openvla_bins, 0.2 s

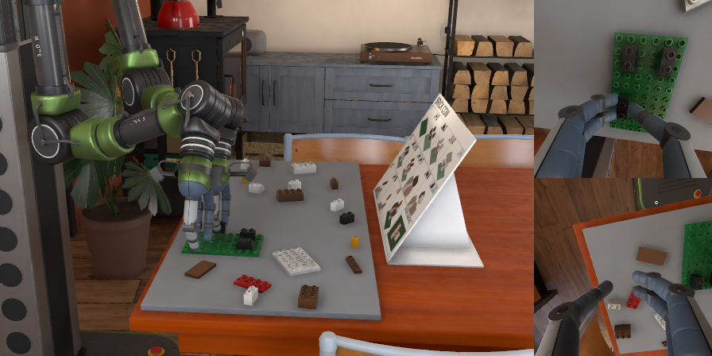R -124 106 1216, 0 95 32, 17 -32 93, 26, tips 0 -23 146, 12 21 147, -12 21 147. L -104 94 1433, 1 90 43, -12 43 -90, 9, tips 0 13 144, 12 -14 146, -12 -14 146. Base. Camera 610, 0 -95 -33

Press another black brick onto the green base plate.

128 128 128 128 128 128 53 128 128 128 128 128 128 128 128 128 128 131 129 130 126 127 0 128 128 128 128 128 128 128 128 128 128 128 128
